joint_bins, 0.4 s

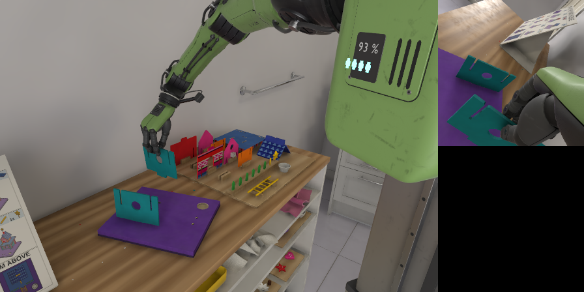R joints -59 81 46 58 52, 185 -674 1049, 1 -9 -100, 86 51 -4, 0, tips 15 39 124, 24 54 126, 6 54 125, -10 42 56. Torso joints 933. Base. Camera 359 197 1439, -36 -85 -39, -92 38 3

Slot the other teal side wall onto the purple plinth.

126 136 139 150 89 0 128 128 128 128 128 128 128 128 128 128 128 128 128 128 128 128
